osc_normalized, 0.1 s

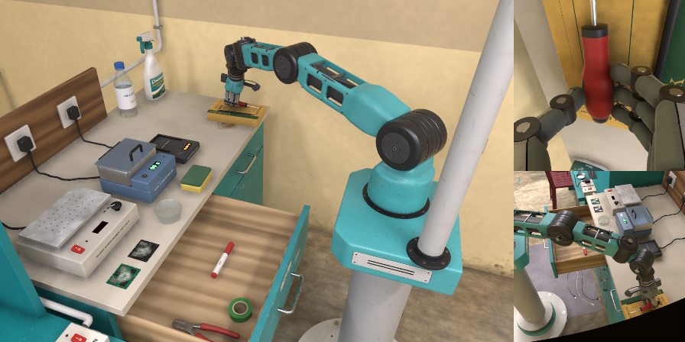R 641 -436 231, 22 -30 -93, -6 95 -32, 20, tips 0 -18 122, 19 15 123, 0 17 123, -19 15 123. Camera 84 858 921, 27 -76 -59, -94 -34 0

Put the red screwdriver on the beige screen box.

[0.002, -0.004, -0.013, 0.000, 0.000, 0.000, 0.90, 0.000, 0.000, 0.000, 0.000, 0.000, 0.000, 0.000, 0.000, 0.000, 0.000, 0.000, 0.000]
